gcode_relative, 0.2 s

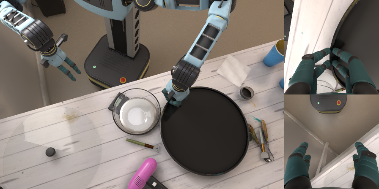R 436 37 85, 0 0 -100, 0 100 0, 112, tips 19 -66 131, 19 66 131, -19 66 131, -19 -66 131. L 330 496 52, -1 0 -100, 33 94 0, 1, tips 18 8 131, 19 -9 131, -19 -9 131, -19 8 131. Camera 649 479 812, -33 -13 -93, -45 89 4

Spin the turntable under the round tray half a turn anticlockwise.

T1 G91 G1 X0.0 Y-0.1 Z0.0
T2 G91 G1 X10.4 Y-2.9 Z0.0 A-0.1 B0.0 C3.7 S0.0
